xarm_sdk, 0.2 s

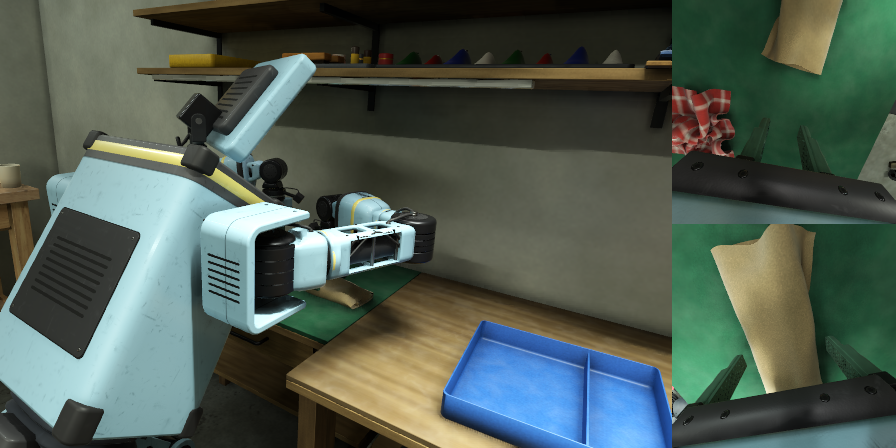R 513 -87 39, 0 -1 -100, 100 -5 0, 110. L 527 132 110, -1 -5 -100, -100 5 1, 39. Base. Camera -428 -712 513, 81 53 -27, 56 -83 5
right.set_servo_cartesian([513.1, -86.9, 38.9, 179.7, 0.3, 87.0])
right.set_gripper_position(850)
left.set_servo_cartesian([526.7, 132.3, 110.1, 179.7, -2.9, -92.8])
left.set_gripper_position(301)
base.move(0.0, 0.0, 0.0)

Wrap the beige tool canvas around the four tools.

right.set_servo_cartesian([513.1, -86.9, 23.9, 179.7, 0.3, 87.1])
left.set_servo_cartesian([526.6, 132.3, 110.1, 179.7, -2.9, -92.8])
base.move(0.0, -0.1, 0.0)
